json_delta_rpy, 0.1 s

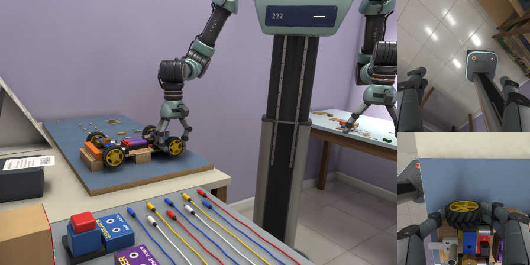R 386 -351 70, 4 4 -100, 80 -61 0, 58, tips 0 -37 145, 12 38 147, -12 37 146. L 258 254 147, 0 0 -100, 0 -100 0, 126, tips 0 75 145, 12 -74 147, -12 -74 147. Base. Camera 1293 -23 379, -93 -25 -27, -27 96 4

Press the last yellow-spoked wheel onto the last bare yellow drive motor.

{"right": {"position": {"x": -0.9, "y": -1.0, "z": 0.2}, "grip": 0.34}, "left": {"rotation": {"roll": -0.1, "pitch": 0.0, "yaw": 0.0}}}
